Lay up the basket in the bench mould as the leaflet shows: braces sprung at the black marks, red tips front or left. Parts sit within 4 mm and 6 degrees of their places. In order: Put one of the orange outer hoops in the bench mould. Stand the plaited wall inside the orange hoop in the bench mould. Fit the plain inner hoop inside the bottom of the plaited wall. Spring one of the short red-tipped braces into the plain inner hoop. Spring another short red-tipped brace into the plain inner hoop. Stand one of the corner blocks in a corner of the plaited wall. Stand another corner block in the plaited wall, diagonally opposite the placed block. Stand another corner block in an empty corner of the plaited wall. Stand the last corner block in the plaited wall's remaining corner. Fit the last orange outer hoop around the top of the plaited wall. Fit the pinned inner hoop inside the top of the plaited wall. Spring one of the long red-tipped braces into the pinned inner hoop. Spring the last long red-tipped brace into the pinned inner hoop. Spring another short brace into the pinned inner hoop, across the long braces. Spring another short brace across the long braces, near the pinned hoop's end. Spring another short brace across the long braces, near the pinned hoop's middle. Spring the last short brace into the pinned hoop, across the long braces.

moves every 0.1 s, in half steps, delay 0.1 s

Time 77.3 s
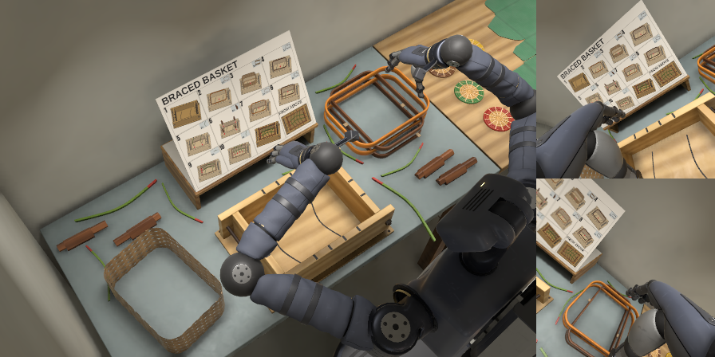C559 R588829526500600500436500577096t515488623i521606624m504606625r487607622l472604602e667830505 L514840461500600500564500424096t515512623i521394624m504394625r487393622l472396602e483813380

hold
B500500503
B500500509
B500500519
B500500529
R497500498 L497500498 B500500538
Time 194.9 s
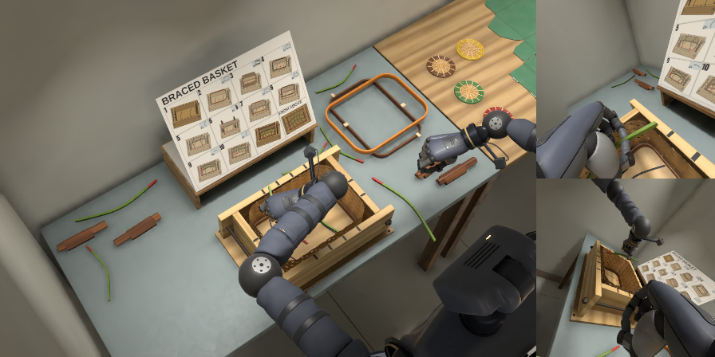C559 R602861474469595494407469481000t517538606i519550607m507544568r490542560l479540554e702811440 L499870450478594525593512536000t518462605i519448607m506455562r490458557l480462554e493815380

L499582497
L499602497503500502500e512554500
L501598498e515548502
L504596498503500502500e518548502
L502588497e519548500
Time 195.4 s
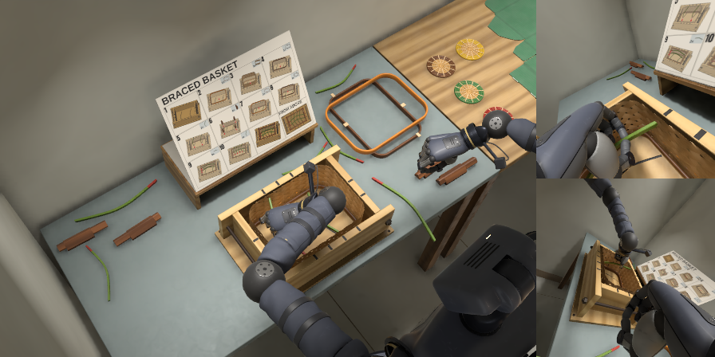C559 R602861474469595494407469481000t517538606i519550607m507544568r490542560l479540554e702810440 L500889449477594527593512536000t518462605i519448607m506455562r490458557l480462554e495826380

L501564498498500496500e514534499
L502538497493502493500
L502522492491502492500
L505514489490504494500
L506510487491504495500
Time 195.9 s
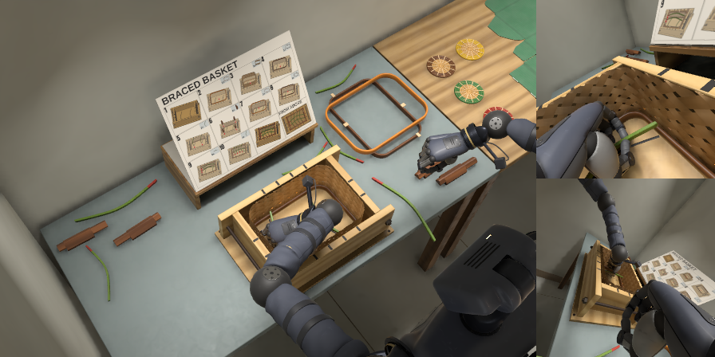C559 R602861474469595494407469481000t517538606i519550607m507544568r490542560l479540554e702810440 L500904448481595524593510534000t518462605i519448607m506455562r490458557l480462554e498834380

L506506487493504496500
L506506490493504496500
L507508493493502496500
L508512495490502494500
L508514495488502493500
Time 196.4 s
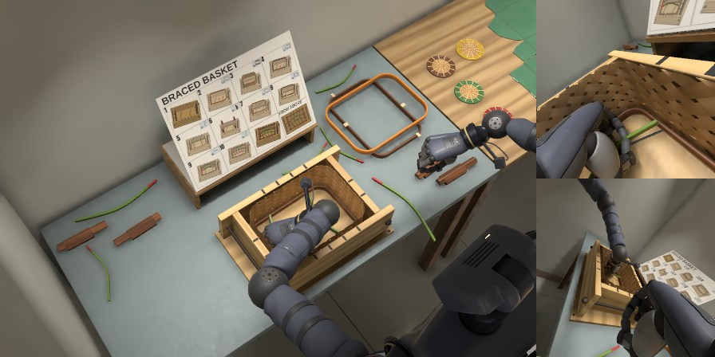C559 R602861474470595493407469481000t517538606i519550607m507544568r490542560l479540554e702810440 L500906447485597518595509531000t519462605i519448607m506455562r490458557l480462554e498834379

L507514497489500491500
L505514499489500491500
L501510505493500496500
L498504511497498498500
L498502508
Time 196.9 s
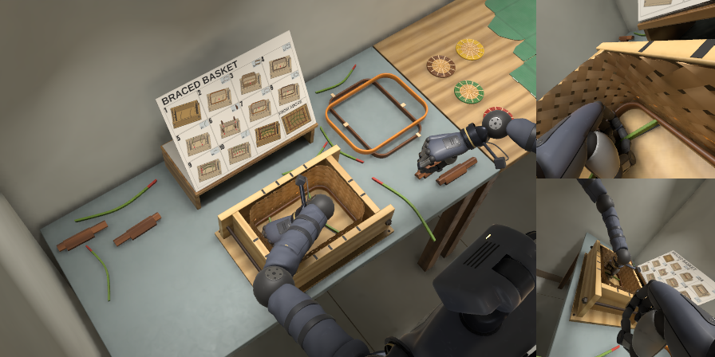C559 R602861474469595494407469481000t517538606i519550607m507544568r490542560l479540554e702810440 L500910447492599508595505531000t519462605i519448607m506455562r490458557l480462554e500836381

L498502503498500499500
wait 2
Lt501488493i503512492l500500501
Lt500496498i501505498l500500501
Lt500501500i500499500l501500500
Lt500502500i500498500l501500500
Lt500503500i499497500
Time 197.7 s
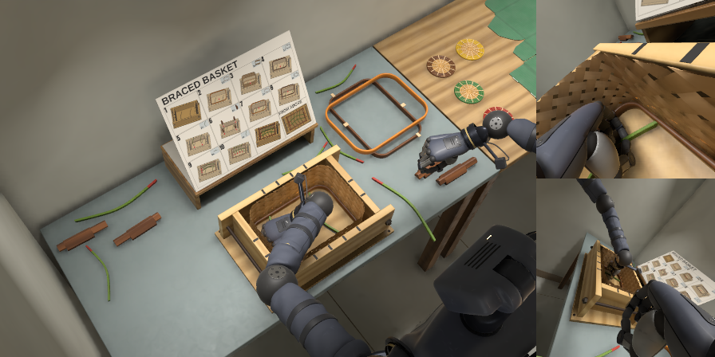C559 R602861474469595494407469481000t517538606i519550607m507544568r490542560l479540554e702810440 L500910448493599507595505531000t518463605i519447608m506455562r490458557l479462554e502836382

Lt500504500i499497500
Lt500506502i499492500m500501505r500502503l500500502
Lt500507502i499491500m500501506r500501506
Lt499506502m500499507l500499504
Lt499506502i500499501m500500506r500500503
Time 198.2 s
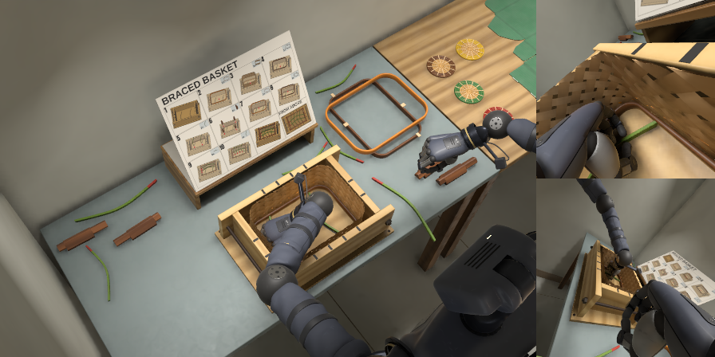C559 R602861474469595494407469481000t517538606i519550607m507544568r490542560l479540554e702810440 L500910448493599507595505531005t518468605i518439607m506456566r490460560l479462555e502836382

Lm500500505r500500502l500499503
Li500502500m500501504r500500502
Lt499503501r500500502
L500504500499500502500r500500502
Lt499502501
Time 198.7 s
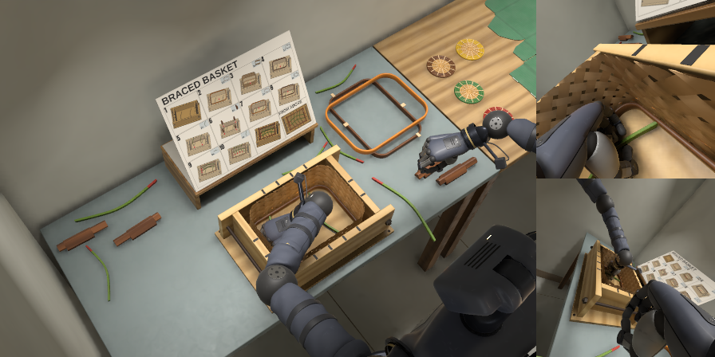C559 R602861474469595494407469481000t517538606i519550607m507544568r490542560l479540554e702810440 L500910448493599507595505531009t517472606i518438608m506457574r490460565l478461559e501836382

hold
Lt500501501
L501504498
hold
Lt500501501
hold
hold
Lt499501502
hold
hold
Lt499501502
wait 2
L498500499
L498488499
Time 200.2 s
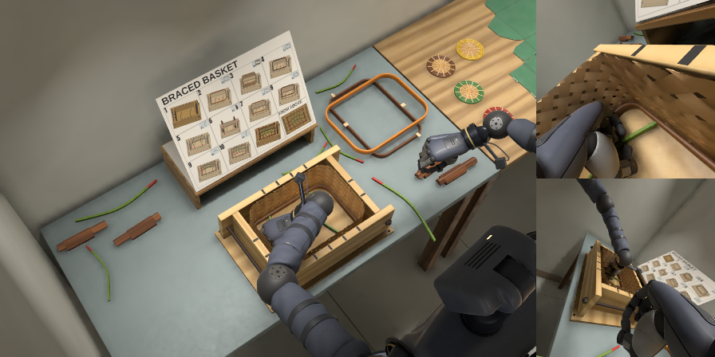C559 R602861474469595494407469481000t517538606i519550607m507544568r490542560l479540554e702810440 L500910448492599507595505531008t517470607i518438608m506457574r490460566l478461559e502836382

L502476501
L519478514t500498499e512486512
L532490524t501497499e530492523
L526508518t501497499
L510520506
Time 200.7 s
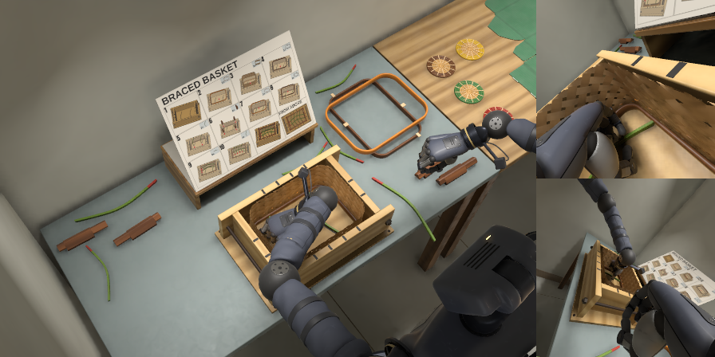C559 R602861474469595494407469481000t517538606i519550607m507544568r490542560l479540554e702810440 L504906451492599507595505531008t517470607i518438608m506457574r490460566l478461559e504834385

L500516500
hold
Li500500501
hold
Li500499502
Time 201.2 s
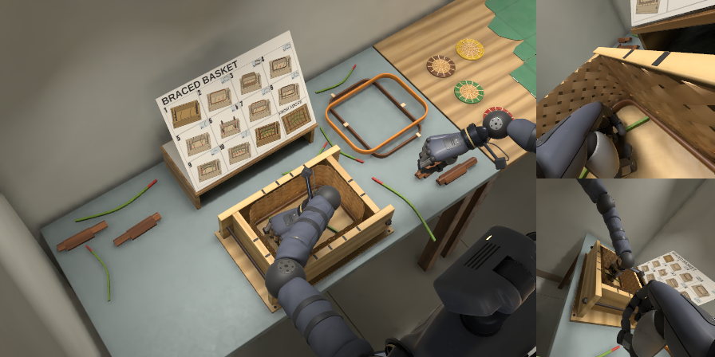C559 R602861474469595494407469481000t517538606i519550607m507544568r490542560l479540554e702810440 L505908451492599507595506531005t518468607i518439607m506457574r490460566l478461559e506835386

hold
Rt500497505i499503505r500500501
Rt501488513i496521516m500500502l500500501
Rt498466519i494542518m500500504r500500502l500500502 Li499499502
Rt497458513i496546510m500500505l501499503
Rt499464504i500530501m500500505r500500502l501498503
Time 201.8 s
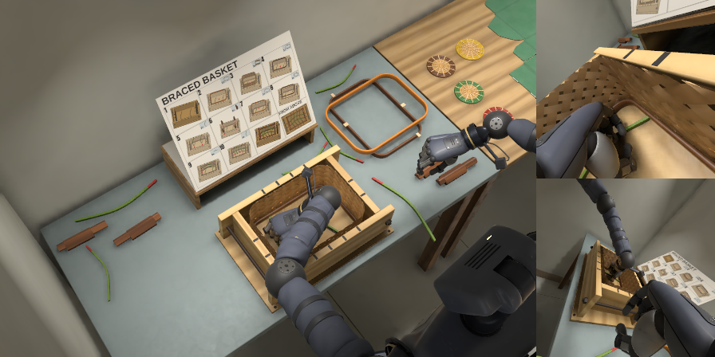C559 R602861474469595494407469481018t518525619i515572624m507544570r490542561l478540555e702811440 L505908451491599507595506531005t518468607i518439607m506457574r490460566l478461559e506835385

Rt499482498i502515497r499500502l501499503
Rt500491498l500500502
Rr500500502
R501498503500502500500t500508501i500496501r500499503 L500502500
R513488510505514499500t500517501i500488501r500499502 L500486500i499498501
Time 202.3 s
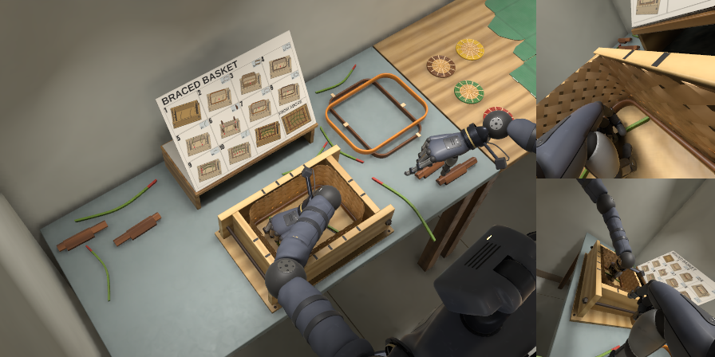C559 R602861474469595494407469481070t515488623i515604624m507543575r490541564l479539559e702811440 L505908452491599507595506531005t518468607i518439608m506457574r490460566l478461559e506835386

R528482519510526495500i500488501r500499501 L498464499
R548498532515536491500t500511500i500492499 L498430499i500500499
R564520544516544489500t500513500i500492499 L501408498e475448499
R570536550515546488500t500514500i500490499 L500400500i500501499e476444497
R569542552514546485500t500513500i500488500 L499400502e480444497
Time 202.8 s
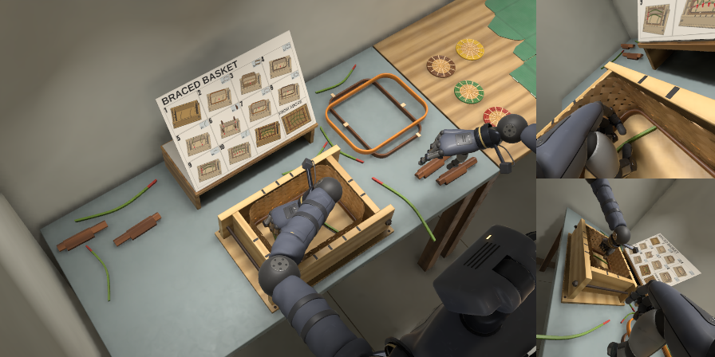C559 R612861481476596510403475503043t515508624i515588625m507543575r490540566l479539559e709810430 L505895451492599507595505531006t518468607i518437608m506457574r490460566l478461559e502828385

R566542552512548484500t500503500i500488500 L497400501e483446497
R566542552512548484500t500501500i500495500 L498404499500504500500e485436498
R566542552511548481500t500501500i500496500 L497424489499522502500e471430482
R568544553510548480500t500503500 L491446476497540505500e455442466
R565544554510546480500t500504499i500494499m500500499 L483468459497550505500e438458444
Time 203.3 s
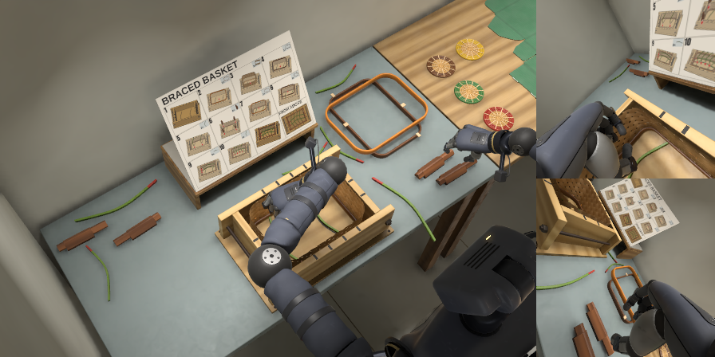C559 R631873496498596527410486542026t515518624i515575625m507543575r490540566l479539559e712809424 L505870451492599508597506525006t518468607i518438608m506457574r490460566l478461559e496811383

R564546553508546479500t500501500i500499500 L476484448497552505500
R562546552505546480500t500506499i500495499r500500499 L474492442497554505500
R557548549503544480500t500499501i500502501r500500501 L475494440499554506500
R541548537502538482500m500500501r500500501 L475496440499554506500
R524542522501528487500 L475496440500552504500
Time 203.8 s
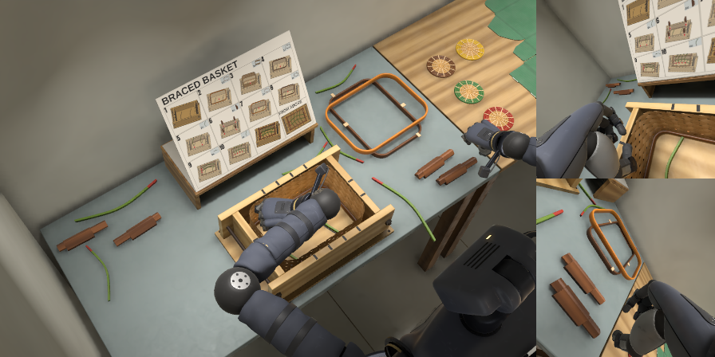C559 R649885510526593527434497575018t515524624i515570625m507543574r490540566l479539559e709810431 L499865437490599510596512476006t518468607i518438608m506457574r490460566l478461559e480804364

R510524511502516492500t500499500 L475496440500552504500
L474494439501554505500
Rr500500499 L475494438503554507500
R501500498 L475496438504554505500
L475498440502554504500
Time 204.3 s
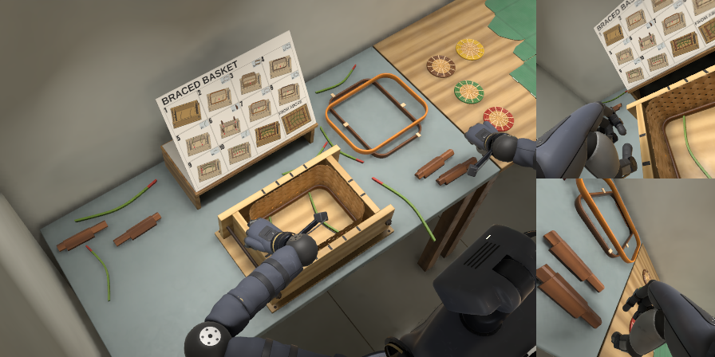C559 R652890513535591524444500583022t515521625i515573626m507543575r490540566l479539559e705811436 L492863422491598515573517433006t518468607i518438608m506457574r490460566l478461559e468802334

L475498440502554504500
L474498439504554505500
L474498439505552503500e523508374
L476498443505548503500e529504396
L478498451503546502500
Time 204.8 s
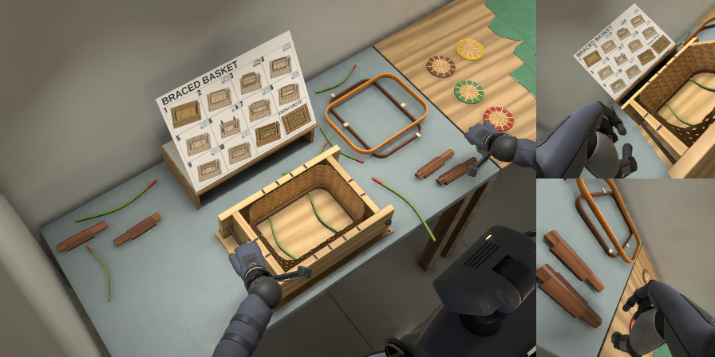C559 R652890513535591524444500583022t515521625i515573626m507543575r490540566l479539559e705811436 L486863405496598521531522407006t518468607i518438608m506457574r490460566l478461559e469805297

L479498457504542500500
L480498460504538500500
L482498461503536502500
L482498461503536502500
L480498460504538500500
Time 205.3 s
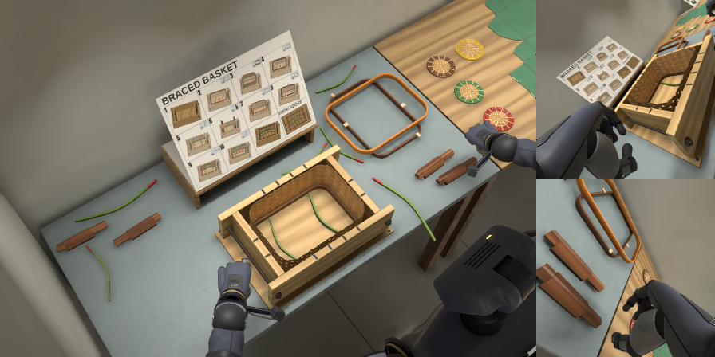C559 R653890513535591524444500583022t515521625i515573626m507543575r490540566l479539559e705811436 L481862393503597525495526403006t518468607i518438608m506457574r490460566l478461559e476808280

L481500458504542500500
L480498455504544500500
L480496452505544499500
L486498466505534499500
hold
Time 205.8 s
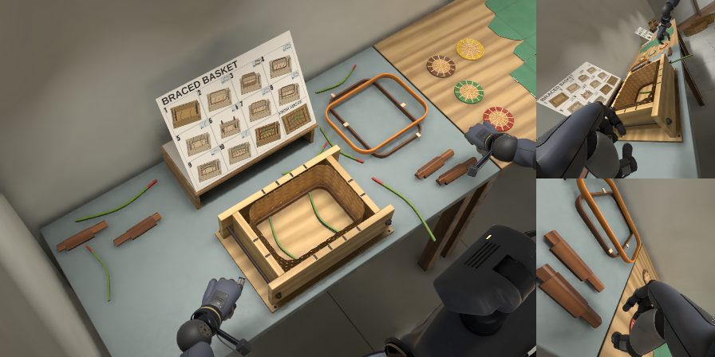C559 R652890513535591524444500583022t515521625i515573626m507543575r490540566l479539559e705811436 L476862382513595527460530413006t518468607i518438608m506457574r490460566l478461559e479810274

hold
L502500501
R500502500
R498520496
R497546493498500499500
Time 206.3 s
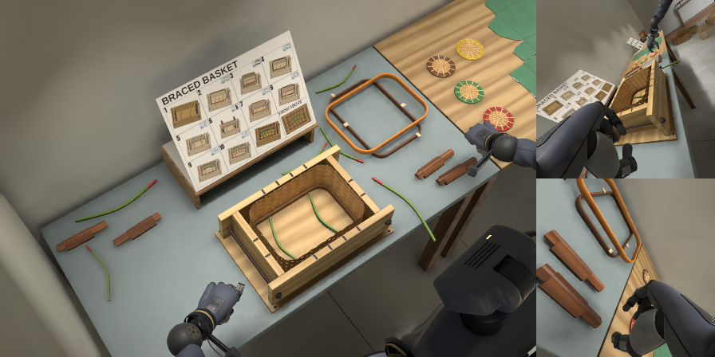C559 R653891513535591524444500583022t515521625i515573626m507543575r490540566l479539559e705811436 L476862380515595527454531417006t518468607i518438608m506457574r490460566l478461559e479810274

R498562496
R497566498
R498556499
R501542498
R501524498
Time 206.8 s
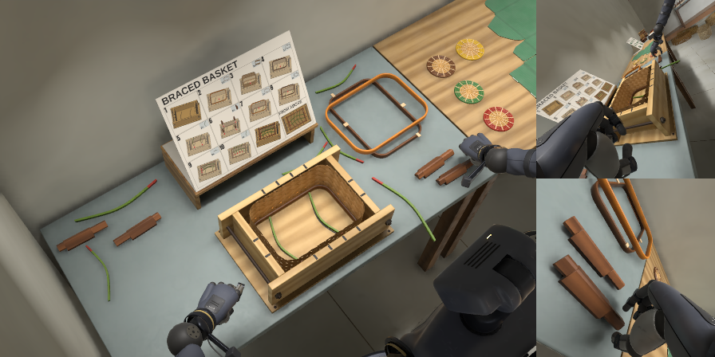C559 R652905513535591523444501583022t515521625i515573626m507543575r490540566l479539559e700814441 L476862380515595527454531416006t518468607i518438608m506457574r490460566l478461559e479810274

hold
hold
hold
Rt500506500i500494500
hold
R500502500i500494500
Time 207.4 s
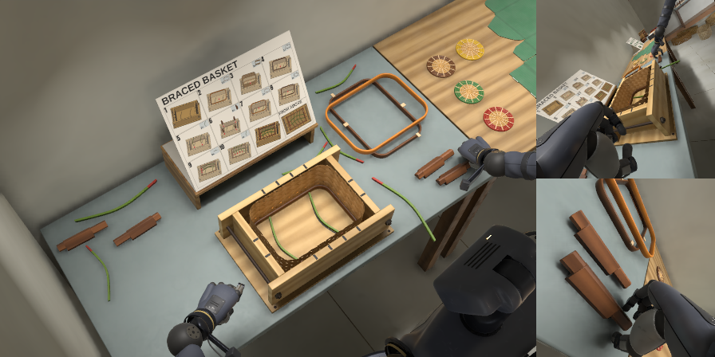C559 R652908512535591523444500583021t515522625i515572626m507543575r490540566l479539559e699814442 L476862380515595527454531417006t518468607i518438608m506457574r490460566l478461559e479810274

Rt500505500i500493500
Rt500505500i500493500
Rt500505500i501492500
Rt500505500i501491499
Rt500501500i501494499
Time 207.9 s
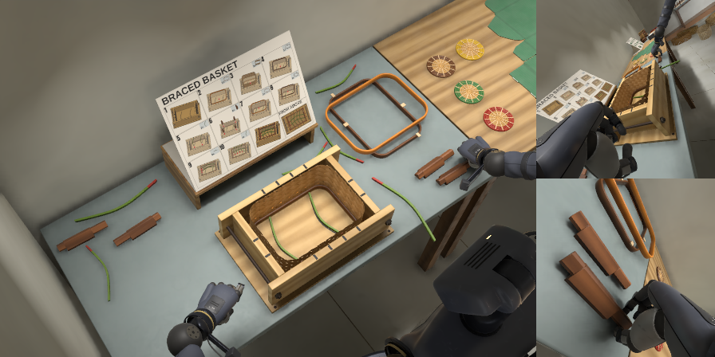C559 R652908513535591524444500583010t515530625i515565627m507543575r490540566l479539559e699814442 L476862380515595527454531416006t518468607i518438608m506457574r490460566l478461559e479810274

Rt500506498i501491497m499500499r500500499
Rt501510497i502488496m500500497r500500497l500500497
R501500498l501500497
R501492498t501511497m500500497r500500497
R500476500t501509498m500500497r500500497l501501497
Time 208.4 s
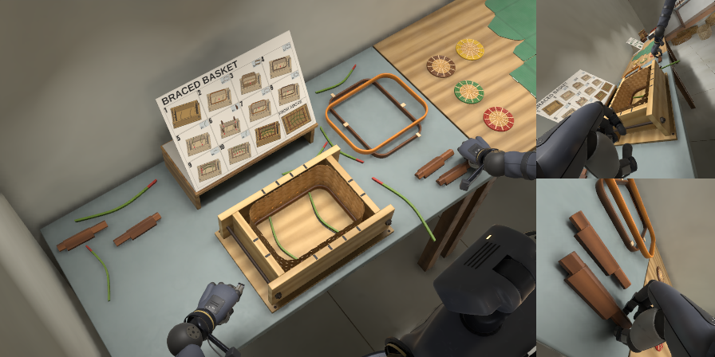C559 R652908512535591523444500583008t515530625i515562626m507544572r490540563l479539557e699814442 L476862380515595527454531416006t518468607i518438608m506457574r490460566l478461559e479810274

R500450500t500506498i501493498m500500497
R500428500i501494499m500500497r500501497
R500416500m500500497l500501499
R500414500r500501499
R500418500r500501500l500500501
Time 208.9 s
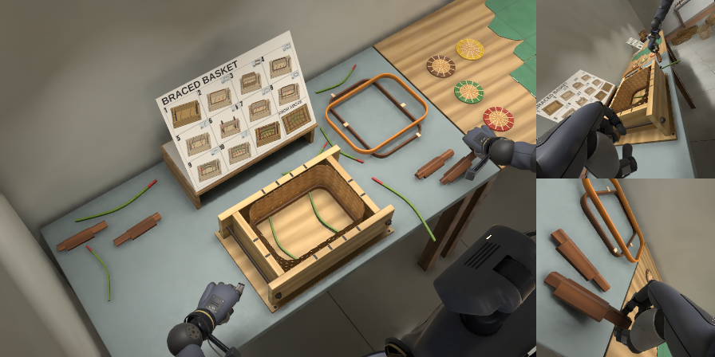C559 R652891512535591523444500583008t515530624i515563626m507544568r490541560l479540554e704811437 L476862380515595527454531417006t518468607i518438608m506457574r490460566l478461559e479810274

R500426500e516498477
R502436501e511502481
R500444500e508500486
R500446500e506498490
R500454500t501506499m500500501r500500501e505500491
